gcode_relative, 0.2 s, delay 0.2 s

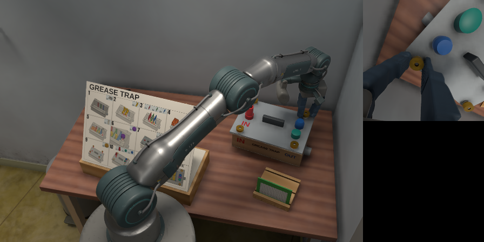R 364 -673 138, 1 0 -100, 17 99 0, 27. Base. Camera -573 -78 1197, 69 -10 -72, -20 -98 -6

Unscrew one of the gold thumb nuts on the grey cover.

G91 G1 X-4.7 Y-2.9 Z0.1 A-0.2 B0.4 C24.7 S23.3
